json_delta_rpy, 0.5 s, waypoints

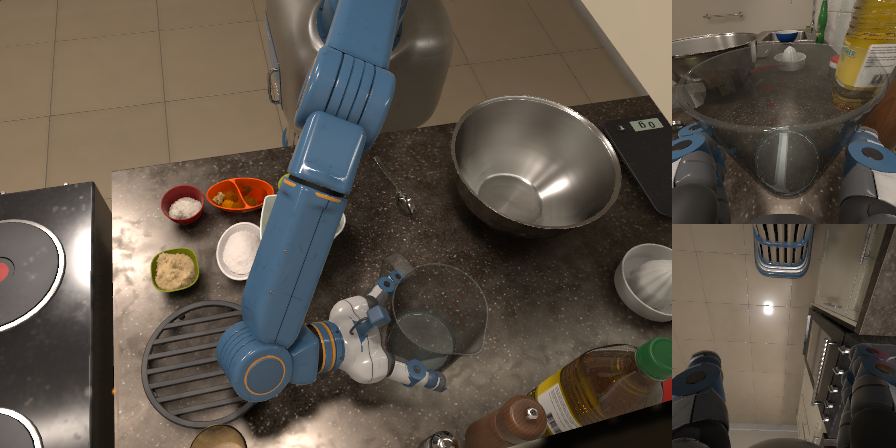R 447 30 261, 0 0 -100, 0 100 0, 115, tips 0 -72 116, 15 70 117, -15 70 117. L 100 685 82, -94 -10 -34, -10 99 0, 115, tips 0 72 116, 15 -71 117, -15 -71 117. Camera 283 901 752, -16 -50 -85, -97 22 5

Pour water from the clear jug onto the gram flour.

{"right": {"position": {"x": 0.0, "y": -0.1, "z": 0.0}}, "left": {"position": {"x": -7.7, "y": -0.9, "z": -1.9}, "rotation": {"roll": 0.0, "pitch": -0.1, "yaw": 0.1}, "index": {"index_x": 0.0, "index_y": -0.1, "index_z": 0.0}, "middle": {"middle_x": 0.0, "middle_y": -0.1, "middle_z": 0.0}}}
